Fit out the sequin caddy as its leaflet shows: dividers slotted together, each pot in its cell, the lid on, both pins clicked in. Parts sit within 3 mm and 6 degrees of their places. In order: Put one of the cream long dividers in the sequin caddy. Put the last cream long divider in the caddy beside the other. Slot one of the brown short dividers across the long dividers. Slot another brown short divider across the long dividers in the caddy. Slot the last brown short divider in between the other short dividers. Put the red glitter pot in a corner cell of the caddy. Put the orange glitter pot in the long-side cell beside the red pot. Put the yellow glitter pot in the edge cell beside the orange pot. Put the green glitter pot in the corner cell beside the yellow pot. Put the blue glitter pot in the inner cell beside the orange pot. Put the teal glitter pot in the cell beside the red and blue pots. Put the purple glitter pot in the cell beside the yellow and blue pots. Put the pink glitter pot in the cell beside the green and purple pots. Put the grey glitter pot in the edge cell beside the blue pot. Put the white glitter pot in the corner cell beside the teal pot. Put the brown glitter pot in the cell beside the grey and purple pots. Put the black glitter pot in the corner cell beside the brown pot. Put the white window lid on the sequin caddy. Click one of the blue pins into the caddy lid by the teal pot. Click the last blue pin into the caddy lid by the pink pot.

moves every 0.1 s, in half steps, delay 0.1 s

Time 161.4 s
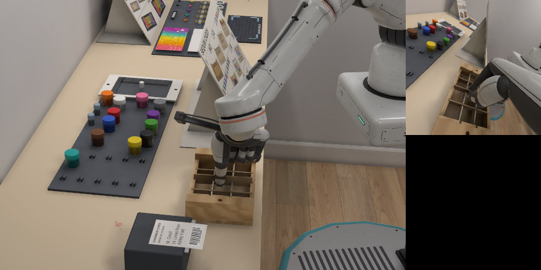C529 R518703567488599510522492597000t521555676i523574678m509564589r486561580l468560572e584600599

R502512502
R500514502
R500510502
hold
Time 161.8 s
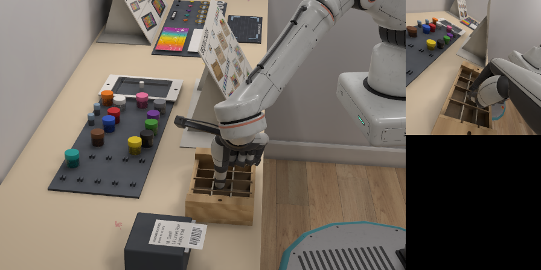C529 R518706567488599511522492597000t521555676i523574678m509564589r486561580l468560572e584601598

hold
hold
R502498502t501507498i501493498
R502500502t500501500i500499500
Rt500499500i500501500
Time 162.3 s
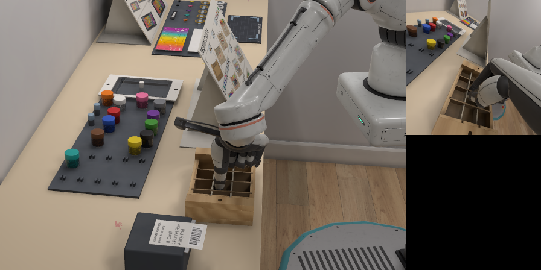C529 R518707567488599510522492597000t521555676i523574678m509564589r486561580l468560572e584601598

R502496502t500498500i500501500
R502488502i500502499
R500476504t500497500i499502500
R498458506500498500500t500492500i498514500m500498506r500497504l501497503
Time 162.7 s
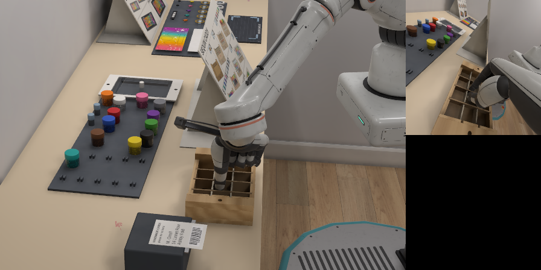C529 R518706567488599510522492597000t521553676i523576679m509564589r486561580l468560572e584601598

R492448512500496500500t501486500i498519500m500499505r500496505l500498504
R477456531498490498500t500483500i498519500m500498510r500500507l501497508
R458472554498482494500t500489500i499510499m500501506r500499505l501499505
R443486572500476492500t500496500i500503500m500502505
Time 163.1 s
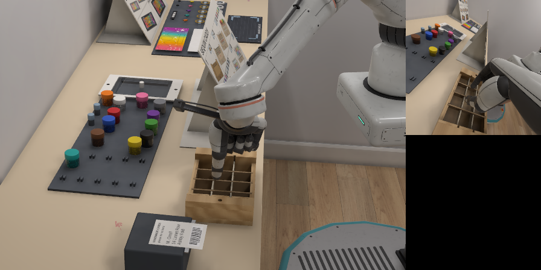C529 R515697570488599509518493598018t521539676i521594678m509563596r486558585l469557577e585595602

R435494581500474492500m500500503r500500503l501500502
R431498585500472494500m499500503r500500503l501500502
R429498585500470494500m499500503r500500503l500500502
R429498585502470494500m500500503r500500503l500500503
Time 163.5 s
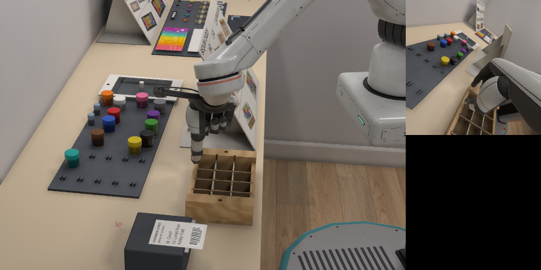C529 R502696587494600506498494600024t521535676i521598678m509563602r486558590l470556582e582589611

R429498587502472494500r500500503
R429496585502472494500m500499502
R429498585502470494500l501499501
R429500585502470494500
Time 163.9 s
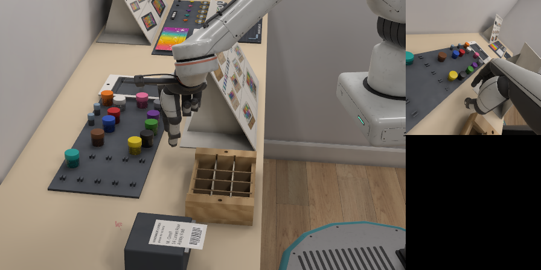C529 R486695605499600505476495597024t521535676i522598678m509562605r486558594l469556584e578586621

R429498585504470494500
R429496585504470496500
R429498583504470496500
R431500583504472496500
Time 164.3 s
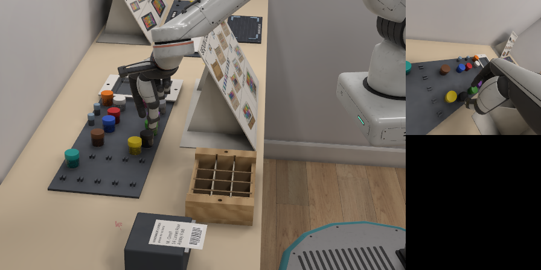C529 R471696623504600507454495589023t521535676i522598678m509562605r486557594l470555585e573587629

R431500583504472496500
R435500579504472496500
R445500566504476498500
R464502543504484500500
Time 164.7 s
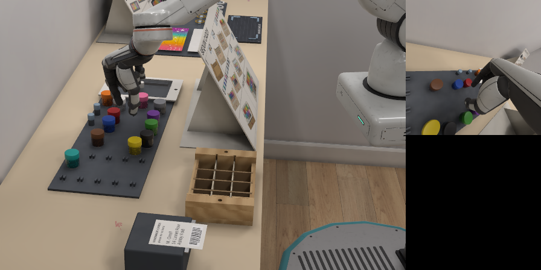C529 R456696640508599511436497577023t521535676i522598678m509562605r486557594l470555585e567590638

R483502523502492502500
R492502508
R496500506
hold
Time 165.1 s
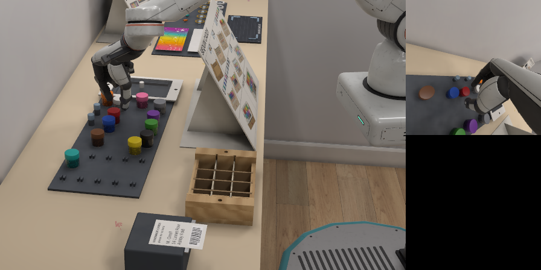C529 R451697647508599513430496571023t521535676i522598678m509562605r486557594l470555585e565592641

hold
hold
hold
R500498500500498500500
hold
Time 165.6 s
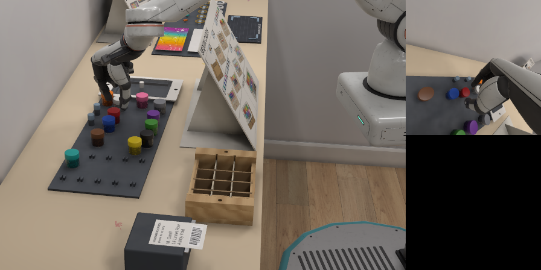C529 R450697647508599513430496572023t521535676i522598678m509562605r486557594l470555585e564592641

R502498502
hold
hold
R498502502
R494510504
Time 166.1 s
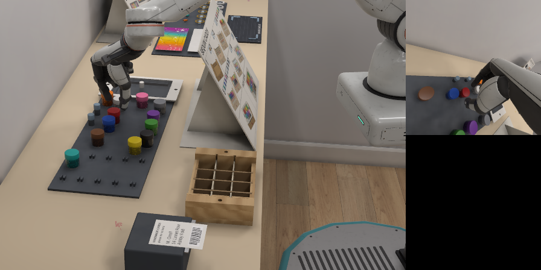C529 R450697647508599513430496571023t521535676i522598678m509562605r486557594l470555585e565592641

R494522504500502502500
R498530502
R500526500
R500514502
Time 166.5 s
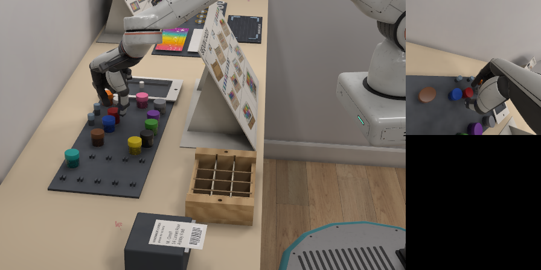C529 R449702648507599513430495572023t521535676i522598678m509562605r486557594l470555585e563595641

R502504502
hold
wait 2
Rt500504501i500494500
R502500502
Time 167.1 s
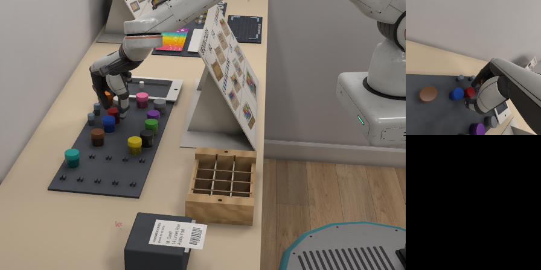C529 R449704648507599514430495572023t521535676i522598678m509562605r486557594l470555585e562595640

Rt500505500i500494500
R502498502t500506500i500494500
Rt500501499i500498499
R502496500t500505498i500494498m500500499r500500499l500501499
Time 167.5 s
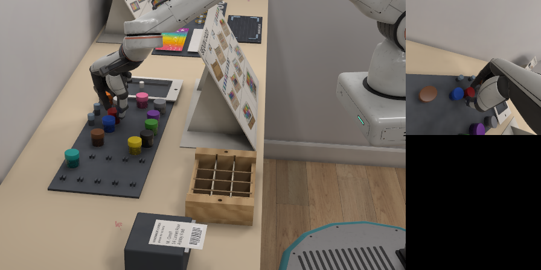C529 R449704648507599514430495572016t521540677i522592679m509562605r486557594l470555585e562595640

Rt501510497i501490497m500500495r500500496l501500496
R500494500t501514497i501487497l501500496
R500486502i502488497m500500495r500500496l501501496
R502474502m500500496r500500496l501501496
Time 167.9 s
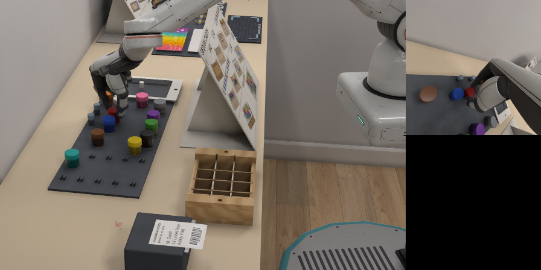C529 R449703648507599514430495571015t521540676i521590678m509562601r486557590l470555581e562595640

R502454502m500500496r500500496
R504442496500498500500m500500496r500501496l500501497
R513442481500496500500m500500496r500501496l500501497
R527454461500494498500m500500496r499501496l500501497
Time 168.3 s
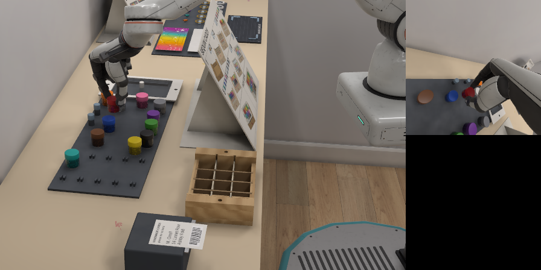C529 R449693647507599514430495571015t521540677i522590678m509563596r486558585l470557577e565592641

R542472436500490498500m500500496r499501496l500501497
R553488416500486500500m500501496l500501497
R560496406500484500500
R560496406500484498500m500501498r500502498l500501499
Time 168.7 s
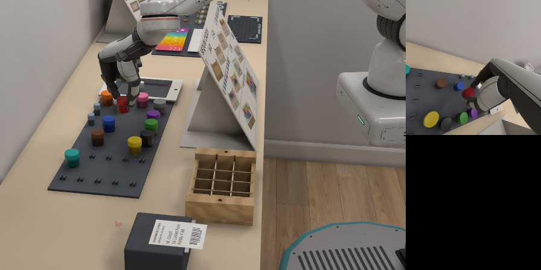C529 R458689632505599514424495565015t521540677i522590678m509563590r486559581l469559573e572584637

R560496406500484498500
R560496404498484498500
R562496404498484498500
R560496408498484498500
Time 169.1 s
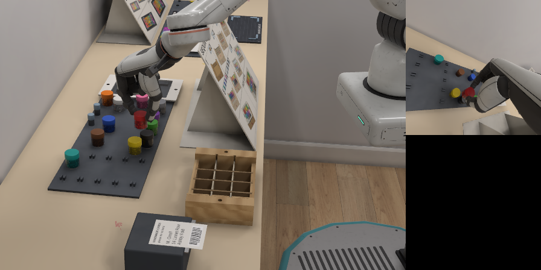C529 R471688611504599515417495555015t521540677i522590678m509564589r486560579l469559572e580579631

R560496408500484498500
R558496406500484498500
R560498406498484498500
R560496406498484498500
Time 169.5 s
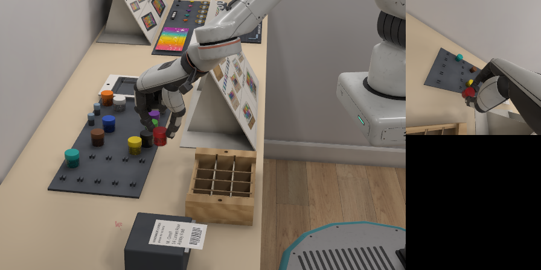C529 R484688590502599516410495544015t521540677i522590678m509564589r486560579l469559572e588576624

R558494406498484498500
R558496408498484498500
R560496408498484498500
R559496410498484500500
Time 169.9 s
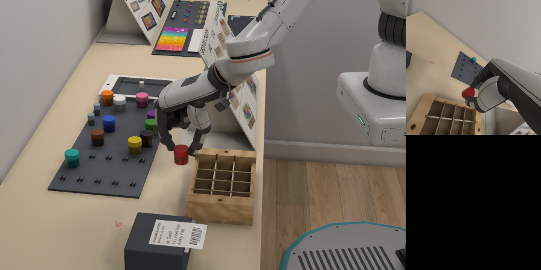C529 R497687569500599516406495533015t521540677i522590678m509564589r486560579l469559572e594575618

R549502422498486500500
R538508440498490498500
R523512467
R510510488498498498500
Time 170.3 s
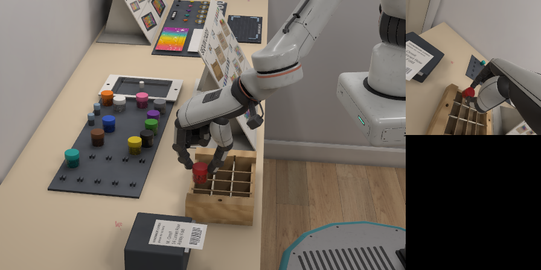C529 R506688553499599516403495524015t521540677i522590678m509564589r486560579l469559572e598577612

R502506500
R502504502
hold
hold
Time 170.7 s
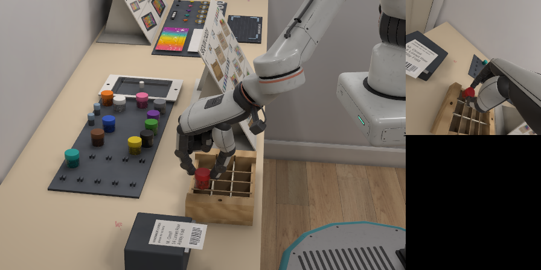C529 R507690552500599515403496524015t521540677i522590678m509564589r486560579l469559572e597578611

hold
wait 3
R500502504t502510498i501491498r499501500
R498508504t502508498i501493498
R500522504t501507498i500494498
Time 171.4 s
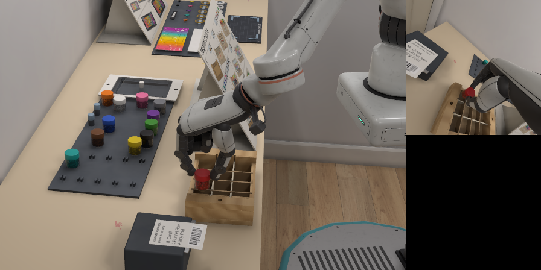C529 R507691552500599515403496524015t522540677i522590678m509564589r486561580l469559572e597578611

R500532504502500500500t501506499i500495499m500500501r500500501l501500501
R502540504t500505499m500499503r500500502l501499502
R502536502t501504499i501495499m500499504r500499503l501499502
R502526504m500499504l501499502
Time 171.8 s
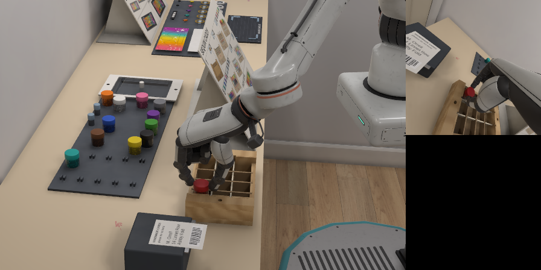C529 R506699553500599516403496524015t522540676i521591678m509563591r485560581l469559574e595581609

R502512502t500503500i500495499m500500504r500499502l501499502
R502504502i500496499r500499502l501499502
Rm500500503r500499502l501499502
Rt500504499r500500502
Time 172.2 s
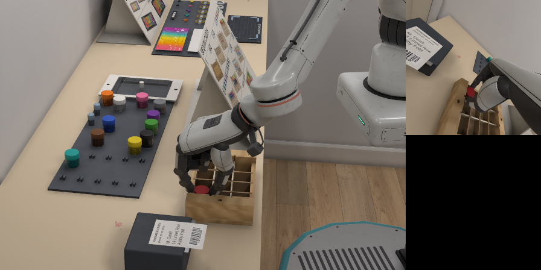C529 R506702553500599516403496524016t522539677i521591678m510562595r486559584l470557576e595582607

Rl500500501
Rt500503499i500497499r500500501
Rt500501500i500499500r500500499
Rt500499500i500501500m500500499l500500499
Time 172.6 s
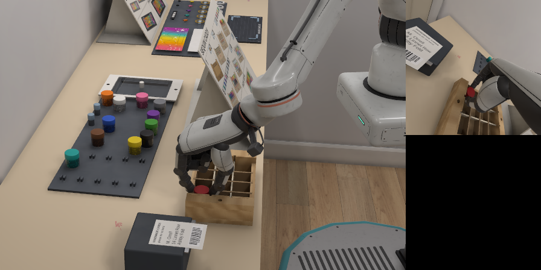C529 R506702553500599516403496524016t522539677i521591678m510562596r486559586l469557578e595582607

Rt500499500
Rt500498500i500502500
Rt500497500i500503500l501500500
Rt500496500i500507500m500500502r500499502l501500501
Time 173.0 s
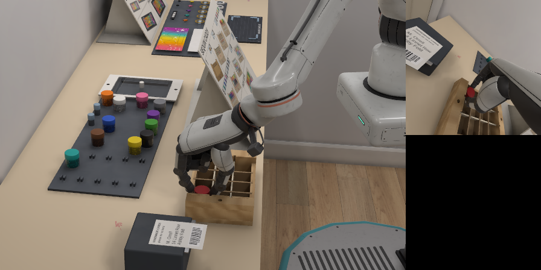C529 R506702553500599516403496524019t522537677i522592678m510562596r486559585l469557577e595582607

Rt500498500i500507500m500500503r500500503l501498503
Ri500503500m499501505r500500503l501498504
Rm499501505r500500503l501498504
Ri500499500m499500503r500500503l501500503
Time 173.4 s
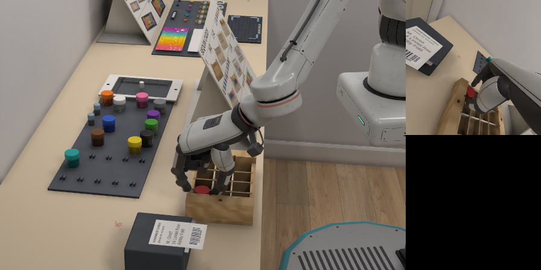C529 R506702553500599516403496524025t522534677i522599678m509563600r486558588l470555580e595582607

Rt500501500m500500503r500500503
R502496502m500500503r500500503l500501502
R502486502
R500476504m500500502r500499502
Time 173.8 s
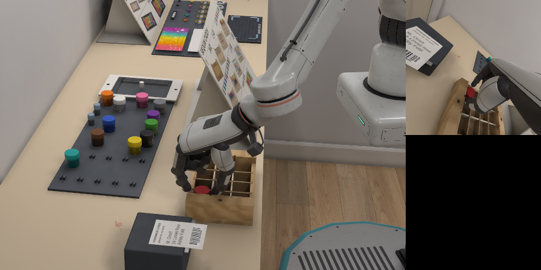C529 R507702553500599516403496524024t522535677i522599678m509562604r486558592l470555584e595582607

R498460506
R493450514498504500500
R477456533496512500500m500500501
R462470556494520502500
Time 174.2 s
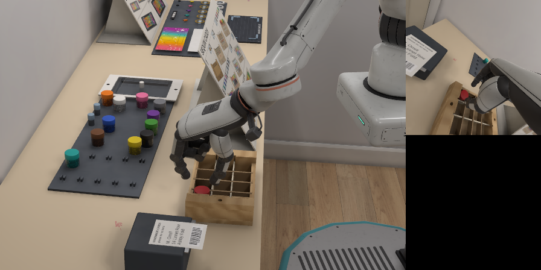C529 R505693555500599515404496526024t522535677i522599678m509562605r486557593l470556584e596579610

R449490574492526502500
R441498584490530504500
R435502589490534504500
R435502591492534506500
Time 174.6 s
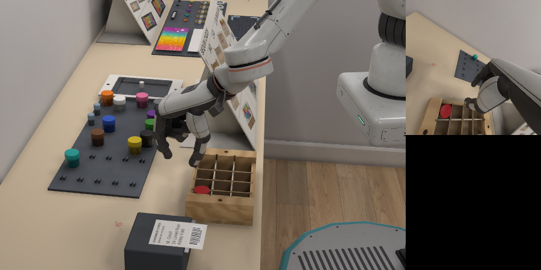C529 R493691570500600508411496546023t522535677i522598678m509562605r486557593l470556584e592578616

R437502590494532506500
R437502590494532508500
R437502588492534508500
R437502588492534508500
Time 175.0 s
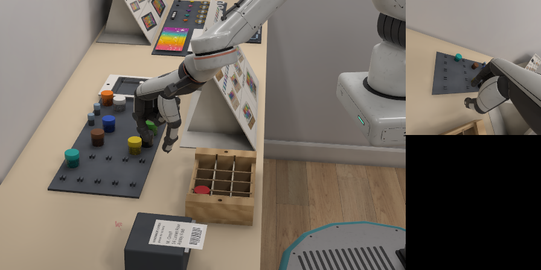C529 R479692589498600503425496567023t522535677i522598678m509562605r486557593l470556584e585580621

R437504590494534508500
R437504588496534510500
R437502588496532510500
R439502586496532510500
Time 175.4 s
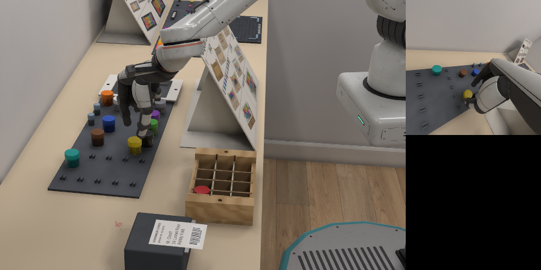C529 R465694608492600499445497584023t522535677i522598678m509562605r486557593l470556584e576585626

R446502592496534510500
R454504592496532510500
R464502599498532512500
R474502603498532512500
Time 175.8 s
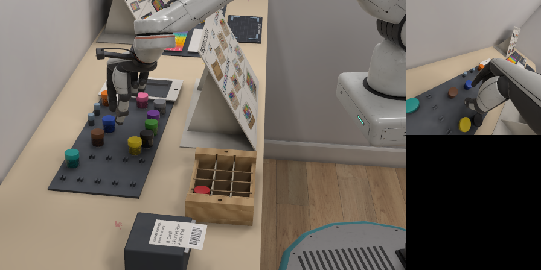C529 R453694628485599498468497595023t522535677i522598678m509562605r486557594l470556584e568591632

R482502607498532512500
R484502607500532510500
R486504605500532510500
R486506605500532510500
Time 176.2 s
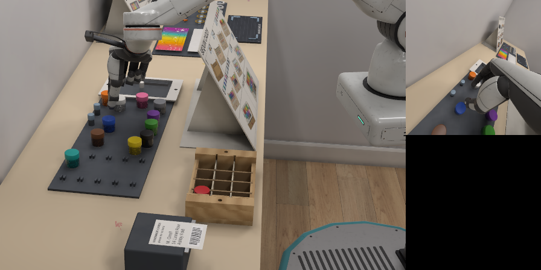C529 R448695651477597502492496600023t522535677i522598678m509562605r486557593l470556584e564594639

R486504595502530510500
R489504582502526508500
R492504556502516506500
R497504530502508502500
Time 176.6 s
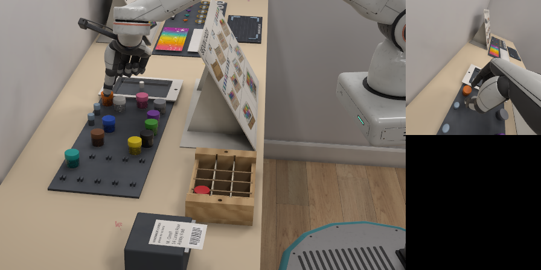C529 R444697670472596507513497599023t522535677i522598678m509562605r486557594l470556584e559599646

R500502510502504502500
R500500506
hold
hold
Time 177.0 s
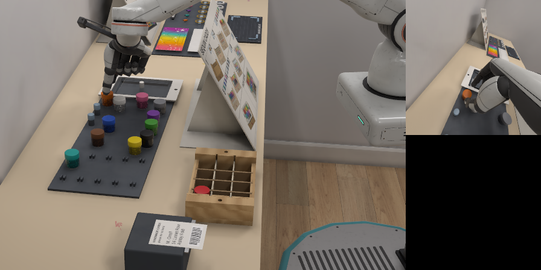C529 R444697673471595508515496599023t522535677i522598678m509562605r486557594l470556584e558600647

hold
hold
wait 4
R500498502500496494500
R498498504500490488500
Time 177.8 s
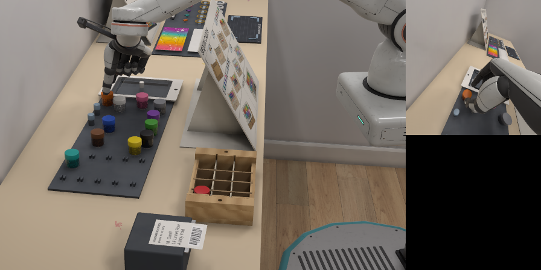C529 R444697673472596508515496599023t522535677i522598678m509562605r486557594l470556584e558601647

R494498504497484480500
R492498504497478474500
R492500504499476472500
R492502504501478474500
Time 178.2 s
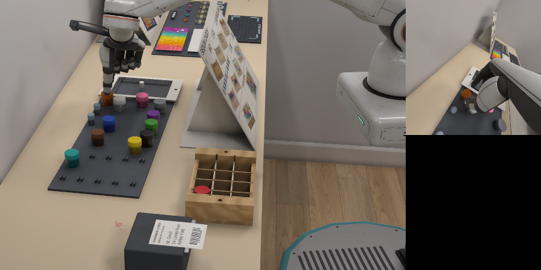C529 R443698674487599504501496600023t522535677i522598678m509562605r486557594l470556584e555605648

R494512502501482482500
R498524502502488490500
R500526502
R500516502
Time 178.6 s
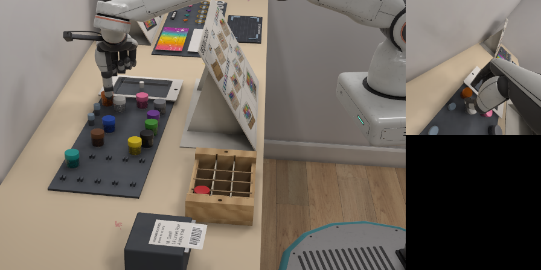C529 R443702674500600505489495599023t522535677i522598678m509562605r486557594l470556584e552613649

R502508500500500500500
hold
hold
hold
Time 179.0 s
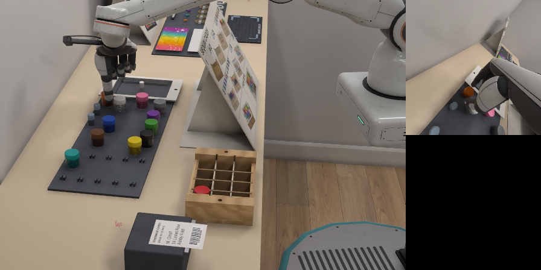C529 R442703674500600505489495599023t522535677i522598678m509562605r486557594l470556584e551614649

Rt500506500i500495500
R502500502
Rt500506500i500495500
R502498500t500505500i500495500
R502496500t499500500i500495500
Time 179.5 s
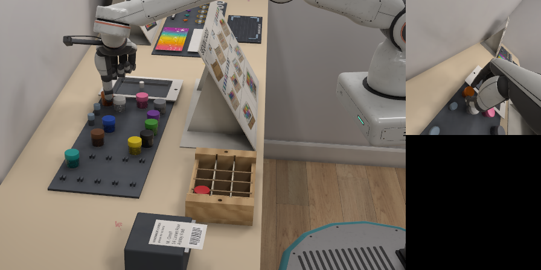C529 R442704674500600505489495599015t522541677i522594678m509562605r486557594l470556584e551614649

R502496500t500504499i500496499m500500499
Rt501509497i501492497m500500496r500500496l501500497
R502494502t501514496i501489497m500499495l501501496
R502486502i501489497m500500495r500500496
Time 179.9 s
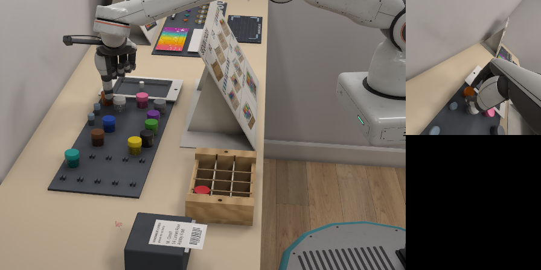C529 R442703674500600505489495599013t522542677i522592678m509562603r486557591l470556582e551614649

R502474500m500500495r500500496l501501496
R502456500i501488497m500500496r500500496
R506442496m500500496r500501496l500501497
R515442481500496500500i502488497m500500496r500501496l500501497
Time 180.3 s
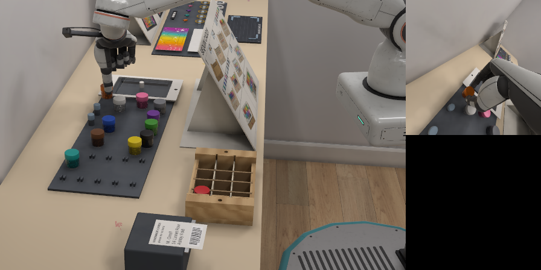C529 R442696674499600505489495599012t521543676i521592678m509562597r486557586l470557578e552612649

R527454461500490500500m500500496r499501496l500501497
R540470438500484500500m500500496r499501496l500501497
R551484418500480500500m500501496
R558492406500478500500r500502498l500501498
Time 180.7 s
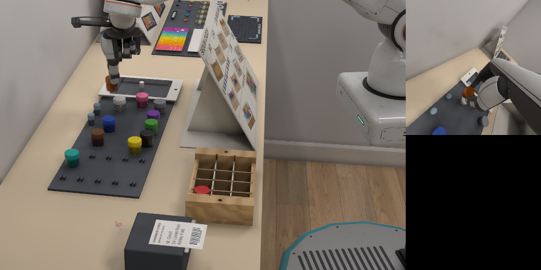C529 R449688664499600504480495598013t521543676i522592678m510562592r486559581l469559574e558599646

R560494406500478500500
R560494408500476498500
R560494406498476498500t502512497m500501499r499502499
R558494406498478498500
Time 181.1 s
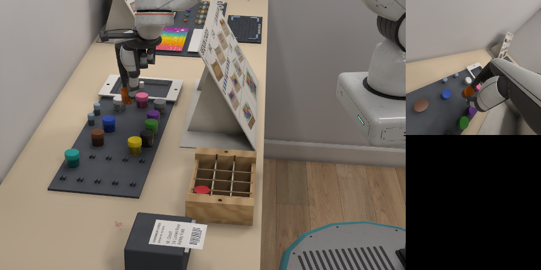C529 R461687643498600505462494592013t521543676i522592678m510563590r486560580l469559572e570585639

R558494406498478498500
R558492408498476498500
R558492408498476498500
R558494408498476498500
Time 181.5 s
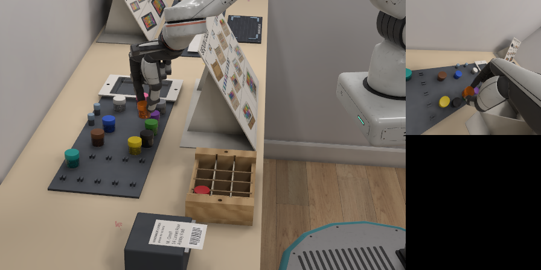C529 R474686622497600504447495584014t521543676i522592678m510564589r485561579l469559572e581577634

R560494406498476498500
R558494408498478500500
R558494408498478500500
R558494408498476498500
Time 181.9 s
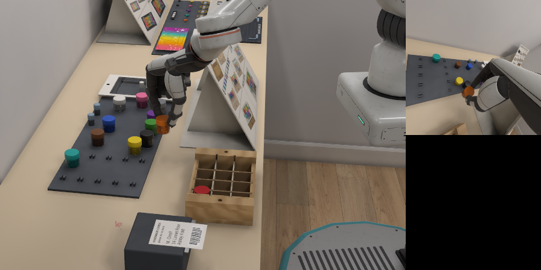C529 R486685601496600503433495574014t521543676i522592678m510564589r485561579l469559572e590573629

R558492406498476498500
R558494408498476498500
R558494408498476498500
R555496414498478498500
